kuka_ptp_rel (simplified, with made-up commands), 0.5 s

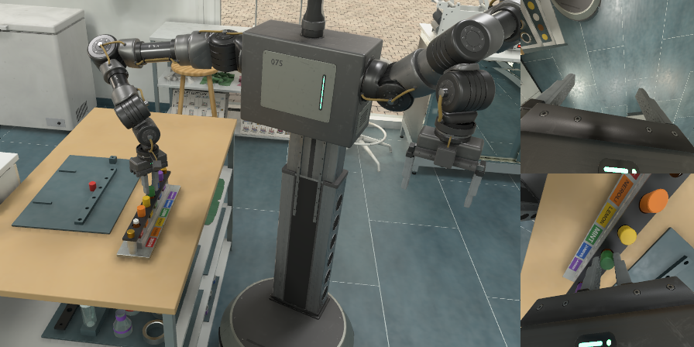R joints 76 73 -113 131 -64 -27 -107, 285 -415 108, 0 -1 -100, 94 -34 0, 23. L joints -20 137 25 110 -68 39 137, 435 437 479, 0 0 -100, 0 100 0, 110. Torso joints 852. Base. Camera 1307 474 990, -77 -37 -52, -46 89 4

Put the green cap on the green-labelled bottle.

R: PTP_REL {A1 0.15, A2 0.04, A3 -0.06, A4 -0.01, A5 -0.04, A6 0.24, A7 62.17}
R: GRIP(14.1)
L: PTP_REL {A1 0.09, A2 0.05, A3 -0.01, A4 -0.07, A5 -0.07, A6 0.12, A7 -0.09}
SET_torso({t1 -0.9})
